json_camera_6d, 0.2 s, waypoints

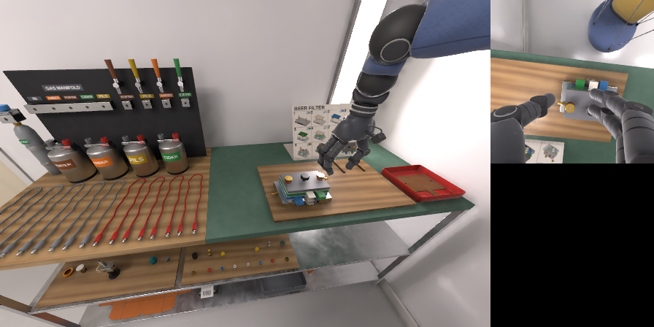R 317 8 552, 0 80 59, -98 11 -15, 59, tips 0 -42 176, 15 40 178, -15 40 178. Base. Camera 540, 0 -81 -59
{"arm": {"position": [0.317, 0.008, 0.552], "rotation": [0.185, 0.583, -0.791, -0.983, 0.112, -0.147], "gripper": 0.059, "thumb": [0.000, -0.042, 0.176], "index": [0.015, 0.040, 0.178], "middle": [-0.015, 0.040, 0.178]}, "base": [0.000, 0.000, 0.000]}

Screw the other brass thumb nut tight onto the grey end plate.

{"arm": {"position": [0.323, 0.016, 0.510], "rotation": [0.185, 0.576, -0.797, -0.983, 0.110, -0.149], "gripper": 0.059, "thumb": [0.000, -0.041, 0.176], "index": [0.015, 0.040, 0.178], "middle": [-0.015, 0.040, 0.178]}, "base": [0.000, 0.000, 0.000]}
